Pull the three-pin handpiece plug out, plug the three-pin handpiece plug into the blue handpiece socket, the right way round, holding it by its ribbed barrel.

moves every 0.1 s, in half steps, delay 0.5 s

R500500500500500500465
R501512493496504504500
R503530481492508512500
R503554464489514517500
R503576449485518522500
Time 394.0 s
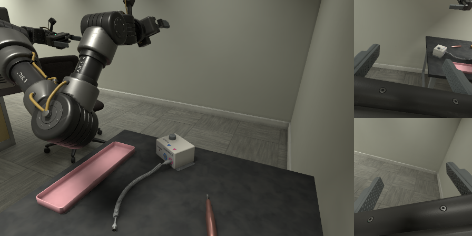C524 R478518467528507596588458477110e442558361 L376540552594507468467514407110e262572578

R503590438484520523500
R504596430484522523500
R502600429484522523500
R501598431484522523500e436518463
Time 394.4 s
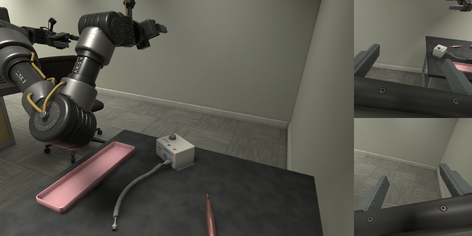C524 R479524463533513594589463474075e440559359 L377540552594507468467514407110e262572578

R501598428484524523500e426504451
R501598425485526522500e424504455
R501598425487526520500
R501598428487526520500
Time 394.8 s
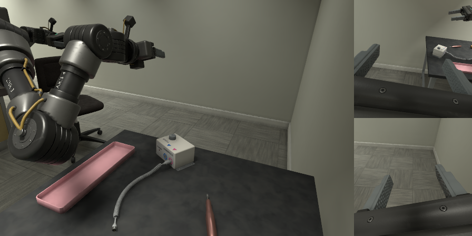C524 R480543450543529586590474464075e429567354 L377540552594507468467514407110e262572578

R502600429487526520500
R502600429487528520500
R507602433488528519500
R510604436488528519500
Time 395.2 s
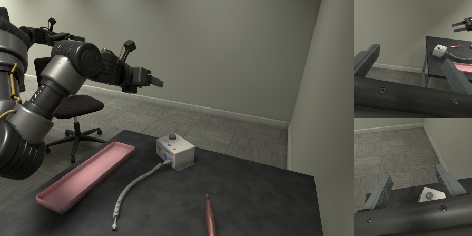C524 R480561437550542576586483453075e418568348 L376540552594507468467514407110e262572578

R515596448488530516500e472512501
R520586464488530516500e493492493
R519568479488528513500
R518548492491524510500
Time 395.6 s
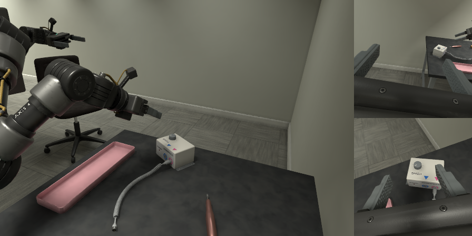C524 R480581422556555562578490438075e405574345 L377540552594507468467514407110e262572578

R514528499495516506500
hold
R500502500499502501500
hold
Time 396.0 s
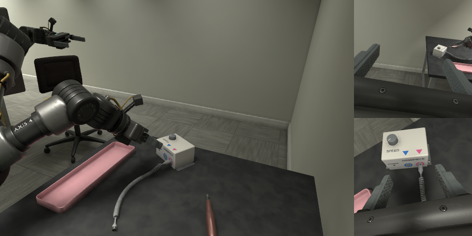C524 R484601412560568543564493423075e400576345 L376540552594507468467514407110e262572578

hold
R512522508493500510460
R523542513487500518460
R532554518481500524460
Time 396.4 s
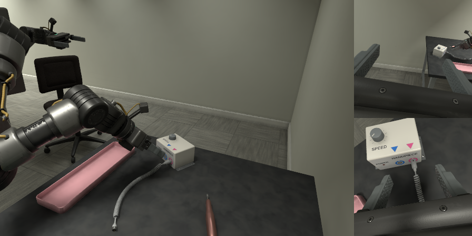C524 R486605412561570537558493419075e403577346 L377540552594507468467514407110e262572578

R531556517481500524460e593450517
R526548516485500519471e580446513
R522540512491500513500e557462514
R515528508496500507500e532484513
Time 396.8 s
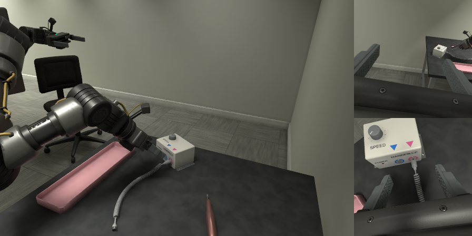C524 R487609414556575534558493419071e410574347 L376539552594507468467514407110e262572578

R512520508497500503500
R507512507499500501500
R504506504
hold
